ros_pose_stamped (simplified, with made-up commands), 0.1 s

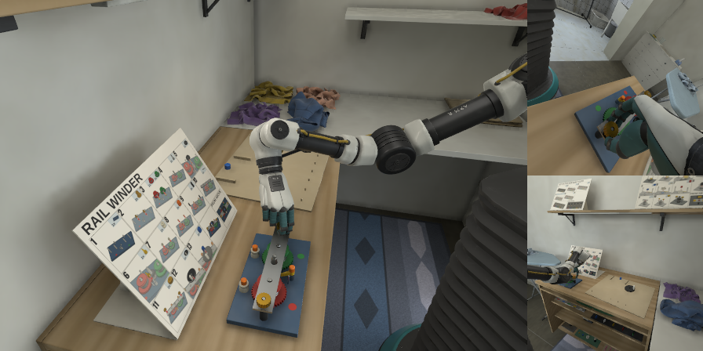R 562 -305 78, 1 1 -100, 10 100 1, 24, tips 15 27 125, 24 67 126, 6 65 126, -10 41 66, -22 39 59. Base. Camera 828 284 642, -29 -79 -54, -94 34 0
pose: {position: {x: 0.5621, y: -0.3055, z: 0.0781}, orientation: {x: 0.048, y: 0.999, z: 0.004, w: 0.004}}
gripper: {position: 0.0243}
thumb: {thumb_x: 0.0147, thumb_y: 0.0267, thumb_z: 0.1246}
index: {index_x: 0.0239, index_y: 0.0670, index_z: 0.1263}
middle: {middle_x: 0.0063, middle_y: 0.0651, middle_z: 0.1259}
ring: {ring_x: -0.0099, ring_y: 0.0407, ring_z: 0.0661}
little: {little_x: -0.0216, little_y: 0.0387, little_z: 0.0595}
base: {forward: 0.0000, left: 0.0000, turn_left: 0.000}

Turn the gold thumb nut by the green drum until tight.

pose: {position: {x: 0.5614, y: -0.3068, z: 0.0788}, orientation: {x: 0.035, y: 0.999, z: 0.002, w: 0.001}}
gripper: {position: 0.0072}
thumb: {thumb_x: 0.0173, thumb_y: 0.0472, thumb_z: 0.1176}
index: {index_x: 0.0224, index_y: 0.0552, index_z: 0.1223}
middle: {middle_x: 0.0059, middle_y: 0.0558, middle_z: 0.1213}
ring: {ring_x: -0.0099, ring_y: 0.0407, ring_z: 0.0641}
little: {little_x: -0.0205, little_y: 0.0392, little_z: 0.0575}
base: {forward: 0.0000, left: -0.0001, turn_left: 0.000}
